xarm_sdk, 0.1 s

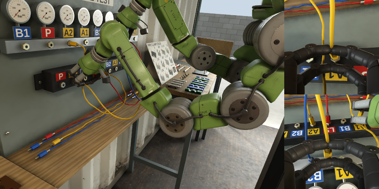R 611 57 362, 57 8 -82, 0 100 10, 0, tips 19 -11 131, 18 2 130, -18 5 133, -18 -5 133. L 666 174 216, 65 -14 -75, 21 98 0, 0, tips 18 6 130, 18 -8 130, -18 -5 132, -18 5 132. Base. Camera 176 708 452, 37 -86 -36, -90 -43 10
right.set_servo_cartesian([611.0, 57.2, 362.1, 173.2, 34.7, 176.0])
right.set_gripper_position(0)
right.move_thumb(18.6, -10.9, 130.6)
right.move_index(18.4, 2.2, 130.5)
right.move_middle(-18.4, 5.0, 133.4)
right.move_ring(-18.4, -5.1, 132.8)
left.set_servo_cartesian([666.0, 173.8, 215.9, -179.7, 41.4, 168.2])
left.set_gripper_position(0)
left.move_thumb(18.2, 6.3, 129.8)
left.move_index(18.4, -8.3, 129.9)
left.move_middle(-18.4, -4.9, 131.9)
left.move_ring(-18.4, 4.8, 131.6)
base.move(0.0, 0.0, 0.0)

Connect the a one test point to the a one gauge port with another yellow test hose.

right.set_servo_cartesian([611.8, 56.9, 361.7, 173.2, 34.7, 176.0])
right.move_thumb(18.7, -4.4, 126.5)
right.move_index(18.4, -6.8, 124.4)
right.move_middle(-18.4, -10.2, 124.0)
right.move_ring(-18.4, 9.3, 123.5)
left.set_servo_cartesian([668.5, 173.6, 215.8, -179.9, 41.5, 167.9])
left.move_thumb(18.1, -5.2, 122.3)
left.move_index(18.4, 11.7, 117.1)
left.move_middle(-18.4, 17.9, 114.1)
left.move_ring(-18.4, -18.1, 114.7)
base.move(-0.2, 0.0, 0.0)
